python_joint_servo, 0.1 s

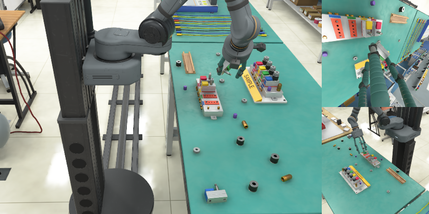R joints 10 11 26 128 35 55 58, 510 34 144, 8 57 -82, -72 60 34, 67. Torso joints 807. Base. Camera 165 -1079 759, 5 81 -58, 100 -5 3
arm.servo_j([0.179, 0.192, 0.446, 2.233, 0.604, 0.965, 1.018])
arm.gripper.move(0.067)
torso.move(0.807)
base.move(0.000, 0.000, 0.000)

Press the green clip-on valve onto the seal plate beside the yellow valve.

arm.servo_j([0.273, 0.167, 0.514, 2.232, 0.623, 1.084, 0.480])
arm.gripper.move(0.063)
